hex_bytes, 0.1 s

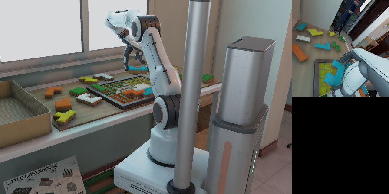R -27 464 1599, -1 100 0, 100 1 8, 98, tips 22 8 176, 34 127 178, 9 127 178, -15 61 80, -31 59 72. Base. Camera 570, 2 37 93, 100 -4 0

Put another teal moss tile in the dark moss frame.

7A685B8057FF7FF8DF62F800800800800800800800800800800800800800800800800800800
